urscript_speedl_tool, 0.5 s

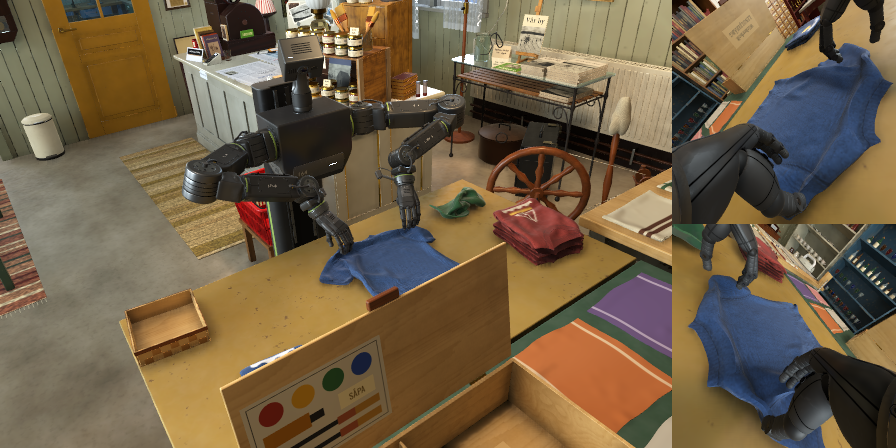R -52 837 1262, 0 100 0, 86 0 -51, 44, tips 13 11 104, 17 67 105, 4 68 105, -10 68 102, -23 69 92. L 153 836 1377, 0 100 0, -7 0 100, 45, tips 12 -10 104, 17 -68 106, 4 -68 105, -11 -67 103, -23 -69 91. Base. Camera 888, -4 52 86, 100 8 0

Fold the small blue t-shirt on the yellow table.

speedl(in_tool([-0.029, 0.007, -0.060, -0.01, 0.01, -0.04]), a=5) # right
rq_move(117) # right
set_thumb([0.000, 0.000, 0.000]) # right
set_index([0.000, 0.000, 0.000]) # right
set_middle([0.000, 0.000, 0.000]) # right
set_ring([0.000, 0.000, 0.000]) # right
set_little([0.000, 0.000, 0.000]) # right
speedl(in_tool([-0.021, -0.008, -0.059, 0.00, 0.00, 0.09]), a=5) # left
rq_move(111) # left
set_thumb([0.000, 0.000, 0.000]) # left
set_index([0.000, 0.000, 0.000]) # left
set_middle([0.000, 0.000, 0.000]) # left
set_ring([0.000, 0.000, 0.000]) # left
set_little([0.000, 0.000, 0.000]) # left
set_base([0.000, 0.000, 0.000])
